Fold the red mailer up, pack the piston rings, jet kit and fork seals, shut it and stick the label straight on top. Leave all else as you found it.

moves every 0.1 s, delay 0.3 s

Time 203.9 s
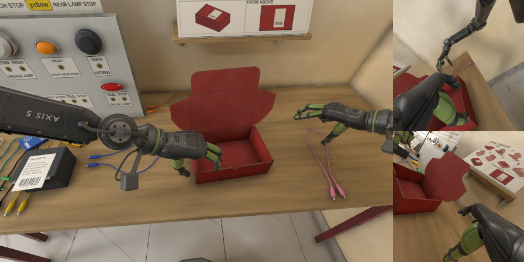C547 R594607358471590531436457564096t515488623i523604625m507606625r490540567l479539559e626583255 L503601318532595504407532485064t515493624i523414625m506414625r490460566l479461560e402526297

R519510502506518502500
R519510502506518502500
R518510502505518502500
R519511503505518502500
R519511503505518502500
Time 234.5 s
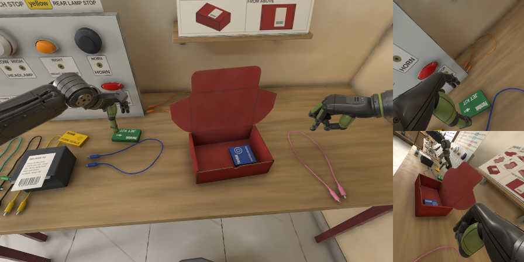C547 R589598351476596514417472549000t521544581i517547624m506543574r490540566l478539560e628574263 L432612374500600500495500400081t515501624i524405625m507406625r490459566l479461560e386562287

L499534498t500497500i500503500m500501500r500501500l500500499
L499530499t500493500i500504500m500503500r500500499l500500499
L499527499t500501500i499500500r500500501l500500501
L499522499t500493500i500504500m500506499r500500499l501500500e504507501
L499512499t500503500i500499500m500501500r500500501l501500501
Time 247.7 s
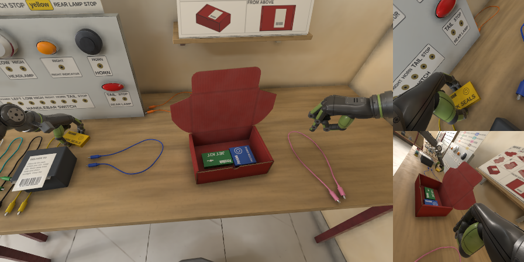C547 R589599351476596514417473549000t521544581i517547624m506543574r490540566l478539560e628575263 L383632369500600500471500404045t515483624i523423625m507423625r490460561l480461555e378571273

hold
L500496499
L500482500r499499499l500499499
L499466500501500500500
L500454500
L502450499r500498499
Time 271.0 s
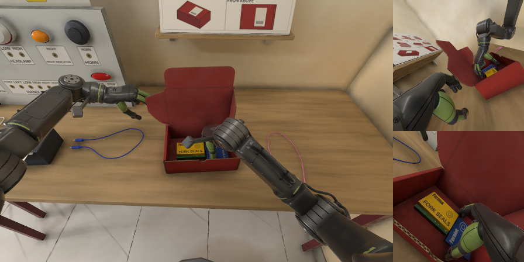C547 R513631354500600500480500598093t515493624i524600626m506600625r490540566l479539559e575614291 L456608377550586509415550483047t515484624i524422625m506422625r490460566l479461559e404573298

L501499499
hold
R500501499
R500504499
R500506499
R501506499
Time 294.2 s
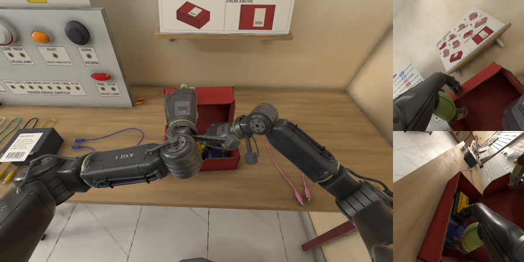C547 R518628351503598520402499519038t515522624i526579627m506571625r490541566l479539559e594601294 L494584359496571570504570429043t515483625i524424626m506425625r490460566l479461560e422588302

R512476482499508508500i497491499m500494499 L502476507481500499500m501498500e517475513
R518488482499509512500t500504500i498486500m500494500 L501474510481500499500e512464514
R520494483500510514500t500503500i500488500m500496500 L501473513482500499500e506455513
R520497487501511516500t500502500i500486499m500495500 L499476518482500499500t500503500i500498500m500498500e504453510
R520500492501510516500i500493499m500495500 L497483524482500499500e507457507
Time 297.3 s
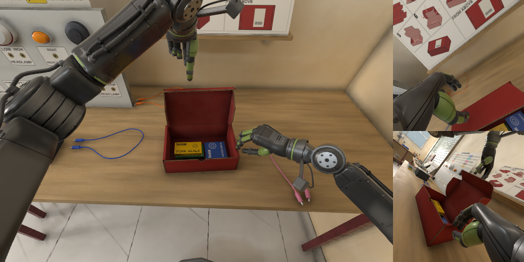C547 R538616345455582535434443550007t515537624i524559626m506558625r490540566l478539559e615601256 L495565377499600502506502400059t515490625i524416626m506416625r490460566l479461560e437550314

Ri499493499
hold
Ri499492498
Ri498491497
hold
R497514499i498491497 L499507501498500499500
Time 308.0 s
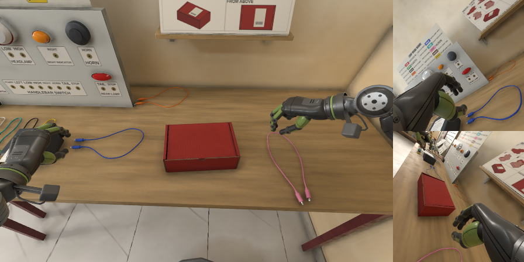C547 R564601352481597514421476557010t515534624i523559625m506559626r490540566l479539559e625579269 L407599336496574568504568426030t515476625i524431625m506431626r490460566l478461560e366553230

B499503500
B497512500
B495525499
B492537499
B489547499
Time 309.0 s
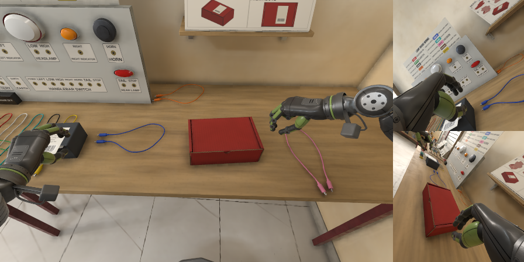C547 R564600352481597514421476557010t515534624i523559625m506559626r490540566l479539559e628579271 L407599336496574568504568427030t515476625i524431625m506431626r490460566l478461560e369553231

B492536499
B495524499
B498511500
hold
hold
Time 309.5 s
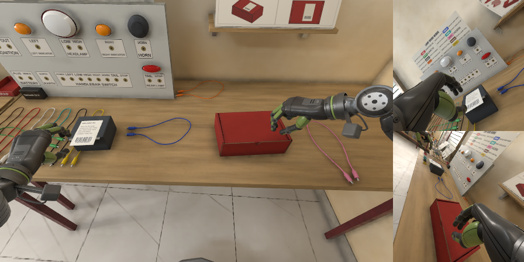C547 R565600352481597514421477557010t515534624i523559625m506559626r490540566l479539559e628579270 L408599336496574568504568427030t515476625i524431625m506431626r490460566l478461560e369553231

hold
hold
hold
hold
hold
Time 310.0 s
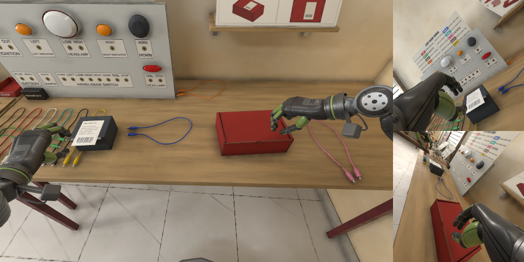C547 R564601352481597514422476557010t515534624i523559625m506559626r490540566l479539559e625579269 L407599336496574568504568426030t515476625i524431625m506431626r490460566l478461560e365553230

hold
L500514502508499500500
L500528504516499501500
L502534506518500501500
L501532509518500500500
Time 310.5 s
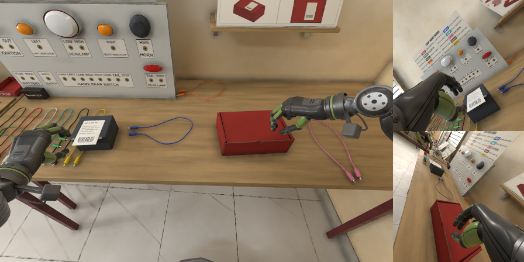C547 R564601352481597514421476557010t515534624i523559625m506559626r490540566l479539559e625579269 L407599337495572569504569428030t515476625i524431625m506431626r490460566l478461560e366553230

L501527513516500500500
L501520517512500501500t500496500i500504500m500504500
L500511519507500501500t500495499i500501500m500503499r500500499l501500499
L499504519t500497500i500503500m500503500r500500499
L498500519t500494499m500503499
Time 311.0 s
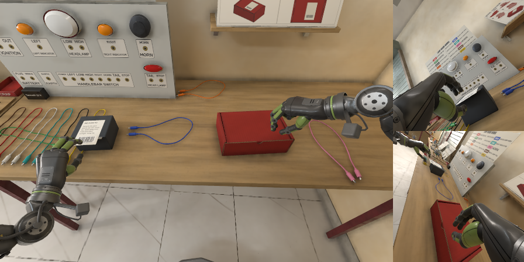C547 R564601352481597514421476557010t515534624i523559625m506559626r490540566l479539559e626579269 L408615343494548588504588452030t515476625i524431625m506431626r490460566l478461560e368568243

L498499518t500500501m500501500r500500501
L500499510t500495499i500502500m500503499r500500499
L500499502t500502500i500501500m500499500r500500501
L500499499
Lt500497500i500504500m500503500r500500501
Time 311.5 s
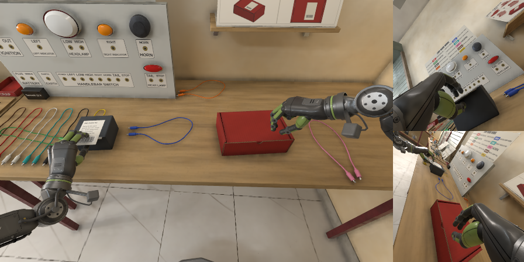C547 R564601352481597514421476557010t515534624i523559625m506559626r490540566l479539559e625579269 L407617353494544590503590456020t515470624i524434625m506436625r490460566l479461559e371575250

Lt500496500m500504500
Li500504500
Lt500497500i500505500m500504500
Lt500497500
Lt500497500i500505500m500504500
Lt500497500i500505500m500504500
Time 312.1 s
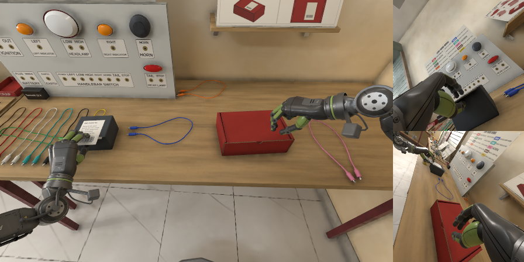C547 R564601352481597514421476557010t515534624i523559625m506559626r490540566l479539559e625579269 L407617353494544590503590456013t515467624i524439625m506439625r490460566l479461559e371576251

Lt500497501i500500499m500504501
Lt499497500i500499499m500499500
Lt499496500
Lt500497499i500501500m500503499
Lt501492497i499505499m500507498r500500498l500500499
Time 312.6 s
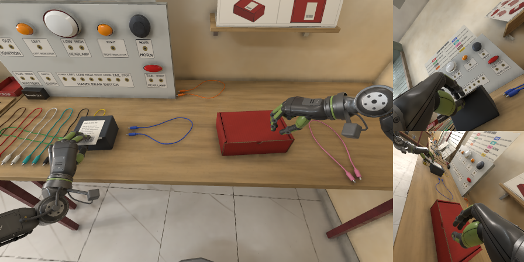C547 R564601352481597514421476557010t515534624i523559625m506559626r490540566l479539559e625579269 L407617353494544590503590456004t516463624i524444626m506444626r490460566l479461559e371576251

Lt502487495i498508498m500510497r500500497l500500497
Lt502485494i498508497m499510495r500500497
Lm499510495r500500497l501500497
L500500499r500500497
L500499496r500500497l501499498
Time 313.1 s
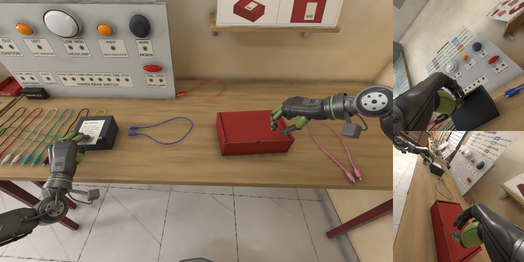C547 R564601352481597514421476557010t515534624i523559625m506559626r490540566l479539559e625579269 L407617353494544590503590456000t515458623i524444625m507443626r490460565l479461558e371576251

L500496491t501487495r500500497l500500498
L501492487
L501487483r500499497l500500498
L501480483
L501474485
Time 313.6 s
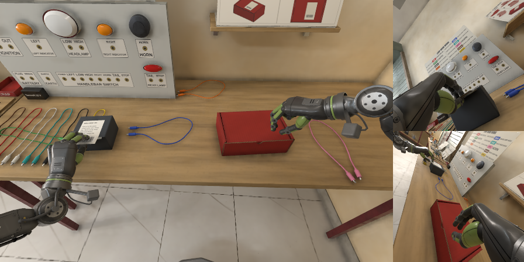C547 R564601352481597514421477557010t515534624i523559625m506559626r490540566l479539559e625579269 L407617352494544590503590456000t515457623i523445625m506444625r490460560l479460554e371575250

L501468489i499507498r499499499l500499499
L503464492
L512469498
L523477505r500499499l500499499
L533487513e505512525
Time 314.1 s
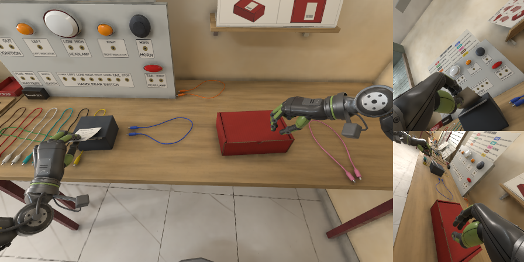C547 R564601352481597514421476557010t515534624i523559625m506559626r490540566l479539559e625579269 L408605345494544589503590456000t515456623i523445625m506446625r490459557l479460552e368567243

L539494519
L542497522
L543498522
L543497521
L540497519e523519538
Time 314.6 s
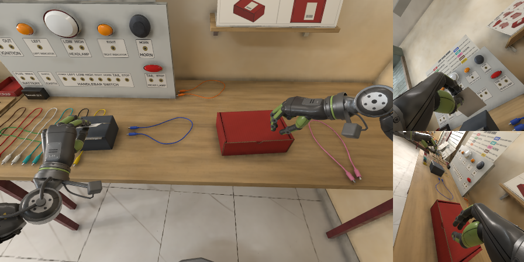C547 R564601352481597514421476557010t515534624i523559625m506559626r490540566l479539559e625579269 L422595349494544590503590456000t515456623i523445625m506446625r490458556l478458551e369569250

L525498511e515510524
Le505502508
Lt500489495r500499499
hold
hold
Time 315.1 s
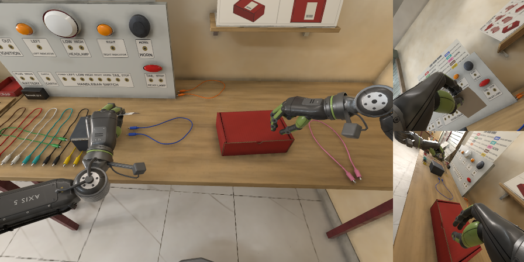C547 R564601352481597514421476557010t515534624i523559625m506559626r490540566l479539559e625579269 L442594360494544589503590456000t515456623i523445625m506446625r490458556l478458551e379581269

hold
B500497500
L500499499 B499488501
B498476503
B497464504
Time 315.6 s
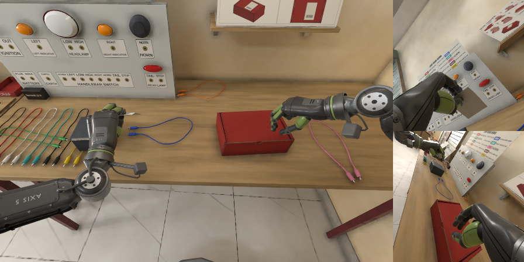C547 R564601352481597514421476557010t515534624i523559625m506559626r490540566l479539559e625579269 L442594360494544589503590456000t515457623i523446625m506446624r490457556l478458551e379581269

B496454505
B496447506
B496445506
B496446506
Lt500489496i499506497 B496450505
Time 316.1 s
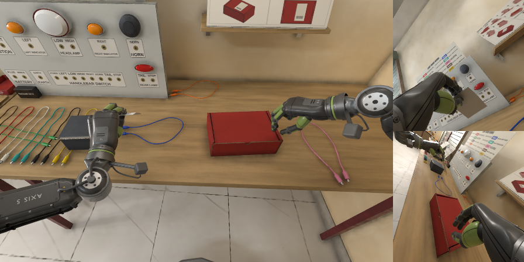C547 R565601352481597514421477557010t515534624i523559625m506559626r490540566l479539559e627579269 L443595360494544590503590456000t515457623i523446625m506446624r490457556l478458551e381581269

B496457505
B497466504
B498477503
hold
hold
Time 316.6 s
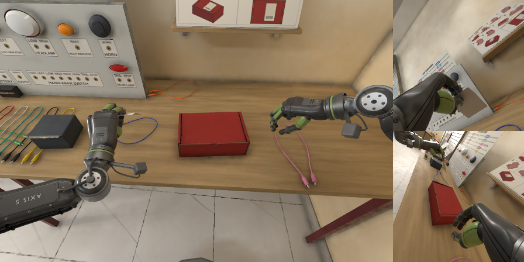C547 R563601352481597514422476557010t515534624i523559625m506559626r490540566l479539559e624579269 L442594360494544589503590456000t515457623i524446624m506446624r490457556l478458551e378581269

hold
hold
hold
hold
hold
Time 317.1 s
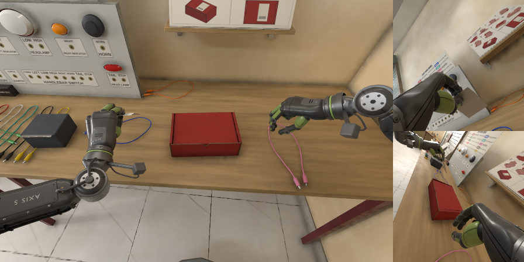C547 R563601352481597514421477557010t515534624i523559625m506559626r490540566l479539559e625579269 L441595360494544589503590456000t515457623i524446624m506446624r490457556l478458551e380580269

hold
hold
L518499500
L538499502
L547500503500501500500e530518530
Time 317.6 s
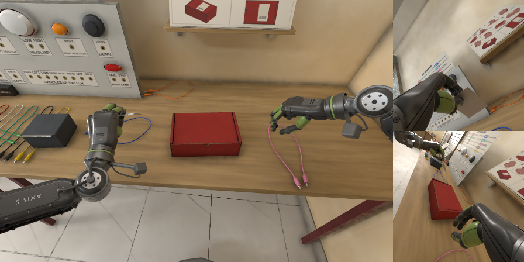C547 R564601352481597514421476557010t515534624i523559625m506559626r490540566l479539559e625579269 L442594360494544589503590456000t515457623i524446624m506446624r490457556l478458551e379581269

L546499503e532515529
L545499503e534516527
L544500502500501500500e536515525
L544500502e537513523
L544498502e539511521
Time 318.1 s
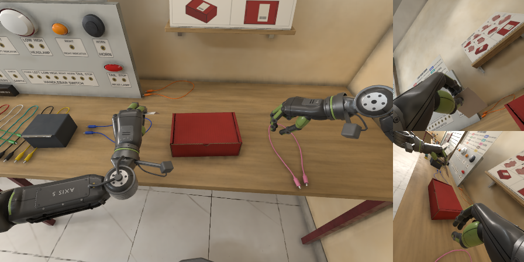C547 R564601352481597514421476557010t515534624i523559625m506559626r490540566l479539559e625579269 L460595361495544590503590456000t515457623i524446624m506446624r490457556l478458551e391588281

L545499502500501500500e541510519
L545499503e541508516
L544499503t499490496e542507514
L544499502501501499500e542505512
L544500502e542503510
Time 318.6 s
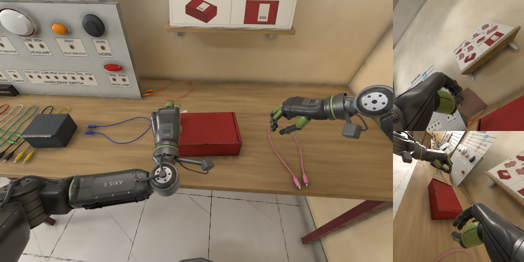C547 R564601352481597514421476557010t515534624i523559625m506559626r490540566l479539559e625579269 L486595363496544590502590456000t515457623i524446624m506446624r490457556l478458551e412595293

L541499502500501500500e540501508
L525499500
L508499499
hold
hold
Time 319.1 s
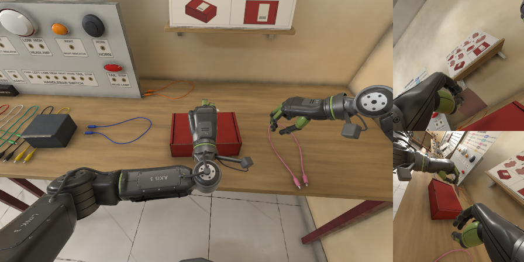C547 R564601352481597514421476557010t515534624i523559625m506559626r490540566l479539559e625579269 L510595365497544590502590456000t515457623i524446624m506446624r490457556l478458551e435597299

hold
hold
R482500512499497498500t500504499i500499499m500498499e483517526 L499505497
R464500526497494495500t501509498i500496499m500496498r500500498l500500499e467525551 L498511496
R455499532496493493500t500504499i500499500m500498499r500500499l500499500 L496514496499500500500
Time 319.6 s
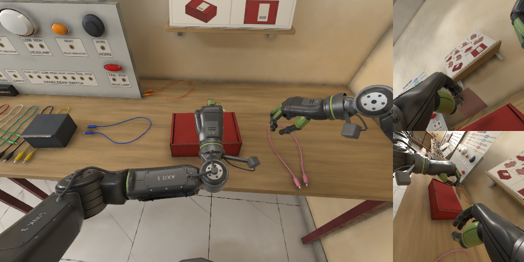C547 R564601352481597514421476557010t515534624i523559625m506559626r490540566l479539559e625579269 L512595365497544590501590456000t515457623i524446624m506446624r490457556l478458551e437597299

R456499530497493493500t501508497i499496499m500496498r500500498l500500498 L497512496498500500500
R458499525498493493500t499496501i500501500m500501501r500500501l500500501 L499511493496500500500
R461500521498493494500i500501501 L500511491495500500500
R463501517498494495500t499494502i501502501 L500510491494500499500
R464501513498495495500 L500510493493500499500
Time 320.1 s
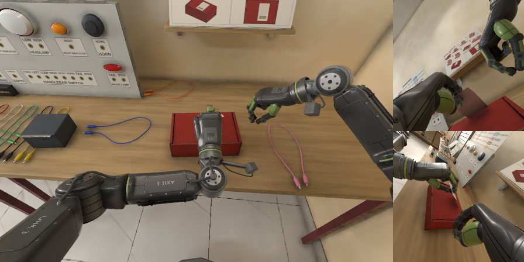C547 R548602364488599507415486550000t516541623i523557625m506556624r490540565l478539559e609586292 L512601364497545589501589455000t515457623i524446624m506446624r490457556l478458551e437600297

R465501508499496495500 L500511493492500500500
R467502504499496495500 L499511493492500500500e500501499
R468503502499496495500 L499510494492500500500
R470504501499496496500 L499508496493500500500
R475507501499497497500 L500505498495500500500
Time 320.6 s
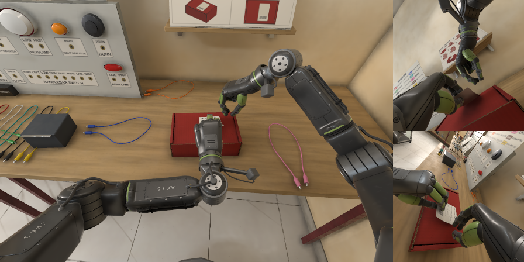C547 R528603373497600501409497541006t515537624i524558625m506557625r490540566l478539560e590584309 L512608360498556583502583444000t515457623i524446624m506446624r490457556l478458551e437603295

R482511500499498498500
R490516499500499499500
R497518499
R500512499
R499503499500500500500
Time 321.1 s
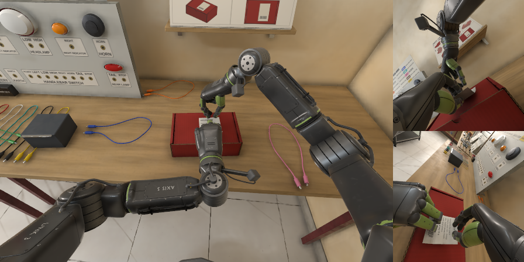C547 R515608374504600498407505535006t515537624i524558625m506557625r490540566l478539560e579583315 L512612358497564576502576436000t515457623i524446624m506446624r490457556l478458551e438603294

R499499499
hold
hold
hold
hold
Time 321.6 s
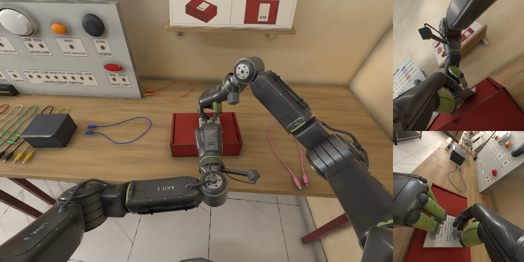C547 R514613374505600498406505535006t515537624i524558625m506557625r490540566l478539560e578585314 L512612358497564576502576436000t515457623i524446624m506446624r490457556l478458551e438603294

R500498499
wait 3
R499500498
R499503498
R499506499
R500506499
R500508499
R501510499m500502501 L499499499
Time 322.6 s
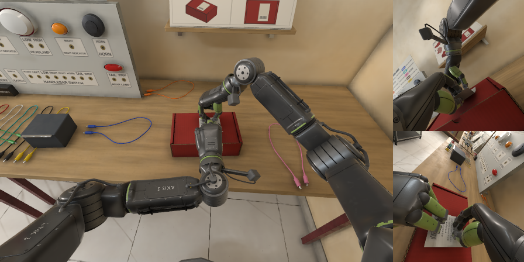C547 R514614374505600498406505535006t515537624i524557625m506557625r490540566l478539560e578586314 L512612358497564576502576436000t515457623i524446624m506446624r490457556l478458551e438603294

R501511499i500502501
hold
hold
R502511499i500504502m501503502 Lt500490497m499508496
R502513499t501500500m501504502
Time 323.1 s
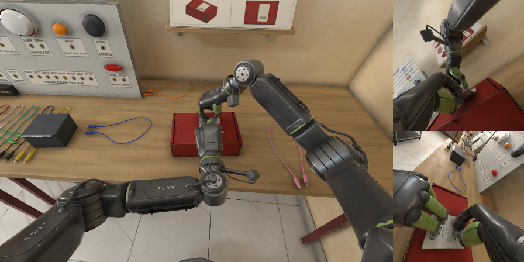C547 R513615375504600499406504535005t515536624i523555624m506556624r490540566l478539560e578587314 L512612359497564577502577436000t514457623i524446624m506446624r490457556l478458551e438603295

R502515499i501505502
R502517499t501501500
R502518499i501506502m500505502
Ri501507503m500505503
Rm500506503
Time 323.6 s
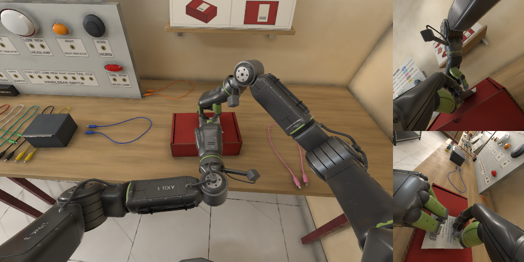C547 R513615375503600499406503535005t515535624i523554624m506556624r490540566l478539560e578587315 L512612359497564577502577436000t514457624i524446624m505446625r490457556l478458551e438603295

Ri501508503
Rt502502500i502509502
R503519499i502510502
Ri502511502m501507503
Ri502511503 Lt500492497i499505499m500507497
